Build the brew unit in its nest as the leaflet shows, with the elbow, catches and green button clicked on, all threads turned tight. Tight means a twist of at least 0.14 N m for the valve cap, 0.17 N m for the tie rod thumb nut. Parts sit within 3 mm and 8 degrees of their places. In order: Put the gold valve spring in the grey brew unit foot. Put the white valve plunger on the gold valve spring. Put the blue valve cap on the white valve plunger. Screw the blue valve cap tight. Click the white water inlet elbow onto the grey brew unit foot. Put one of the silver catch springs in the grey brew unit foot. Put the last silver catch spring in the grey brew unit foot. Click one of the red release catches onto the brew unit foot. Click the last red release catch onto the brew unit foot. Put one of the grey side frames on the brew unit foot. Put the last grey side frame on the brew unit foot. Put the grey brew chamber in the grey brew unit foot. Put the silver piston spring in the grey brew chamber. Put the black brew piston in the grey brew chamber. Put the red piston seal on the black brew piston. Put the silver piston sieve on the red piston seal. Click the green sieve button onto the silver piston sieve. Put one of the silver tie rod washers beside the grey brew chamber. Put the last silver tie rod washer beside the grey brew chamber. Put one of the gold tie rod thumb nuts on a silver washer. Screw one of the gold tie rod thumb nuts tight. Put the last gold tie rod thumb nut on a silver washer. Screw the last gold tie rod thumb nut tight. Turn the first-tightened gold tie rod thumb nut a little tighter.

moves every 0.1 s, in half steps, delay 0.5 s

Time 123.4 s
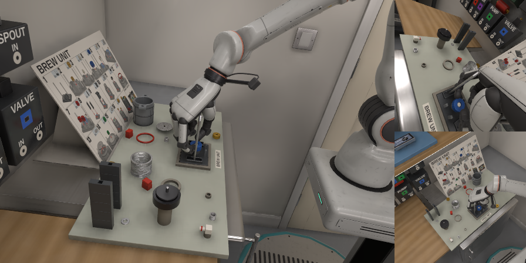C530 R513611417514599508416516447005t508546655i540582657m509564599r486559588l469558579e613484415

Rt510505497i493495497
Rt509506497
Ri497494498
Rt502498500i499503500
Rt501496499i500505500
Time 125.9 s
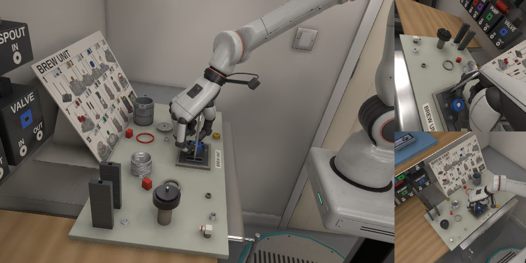C530 R513611417514599508417516447009t511543656i537584657m509564599r486559588l469558579e613484415

Rt496497500i503503500
Rt496500500i505499500
Rt495503500i506497500
Rt495504500i504497500
Rt499505499i501496499
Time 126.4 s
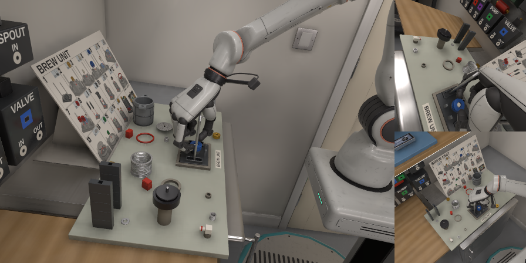C530 R513611417514599508417516447013t513541655i536587657m509564599r486559588l469558579e613484415

Rt503507499i497494498
Rt506508499i495492498
Rt506506499i495493498
hold
hold
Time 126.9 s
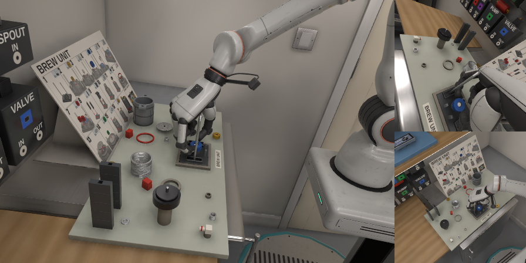C530 R513611417514599508416516447012t505542655i543586657m509564599r486559588l469558579e613484415

Ri497495498
Rt505505499
hold
hold
Rt505505498
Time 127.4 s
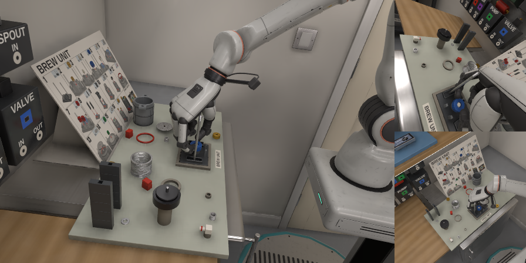C530 R513611417514599508417516447006t508546655i540582657m509564599r486559588l469558579e613484415

hold
Rt504506498
Rt501503498i498498498
Rt498499499i501502499
Rt497496499i503504500
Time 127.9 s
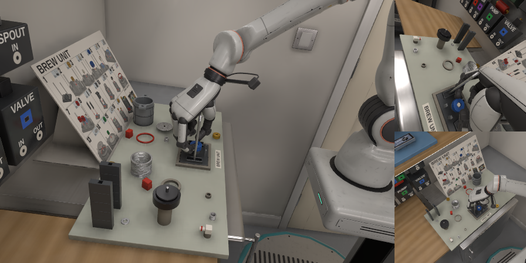C530 R513611417514599508417516447006t509545656i540582657m509564599r486559588l469558579e613484415

Rt500494500i500505501
Rt507493501i494507501
Rt513494500i488506500
Rt514496500i486504500
Rt498501500i502499500
Rt500502500i500502500m500499504r500500503l500499502
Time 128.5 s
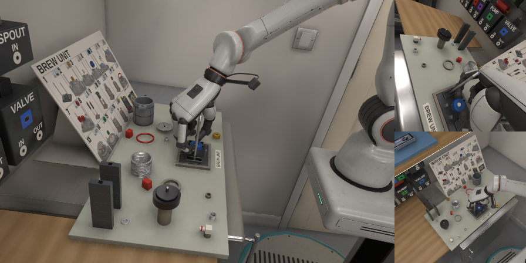C530 R514611417514599508417516447010t507543654i541585656m509564599r486559588l469558579e613484415

Rt504501500i497504500m500499506
Rm500499506r500500503l500499502
Rt505502500i495498500r500498504l501498504
Rt502506500i498494500
Rt501506500
